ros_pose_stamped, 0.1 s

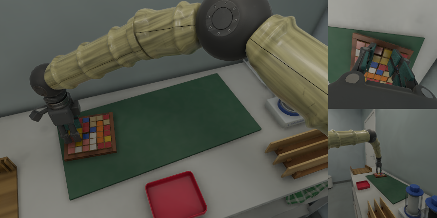R 931 28 50, -1 1 -100, 87 -50 -1, 43. Camera 387 120 735, 47 -43 -77, -66 -75 1
pose: {position: {x: 0.9305, y: 0.0280, z: 0.0498}, orientation: {x: -0.865, y: -0.502, z: 0.001, w: 0.004}}
gripper: {position: 0.0432}

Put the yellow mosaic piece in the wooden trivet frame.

pose: {position: {x: 0.9308, y: 0.0279, z: 0.0495}, orientation: {x: -0.865, y: -0.502, z: 0.001, w: 0.004}}
gripper: {position: 0.0543}
